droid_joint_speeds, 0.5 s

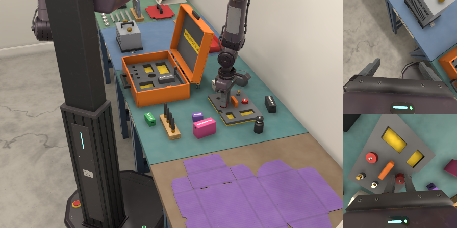R joints 17 81 -82 94 -25 -13 10, 211 -457 841, 0 0 -100, -100 9 0, 24. L joints -22 -9 38 118 -62 -68 26, 338 336 970, 34 0 -94, 0 -100 0, 110. Torso joints 944. Base. Camera -1229 -908 1817, 74 36 -57, 42 -91 -3

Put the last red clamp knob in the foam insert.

[-0.01, -0.06, 0.00, -0.08, 0.01, 0.01, -0.02, 1.00, 0.00, 0.00, 0.00, 0.00, 0.00, 0.00, 0.00, 0.00, 0.000, 0.000, 0.000, 0.000]
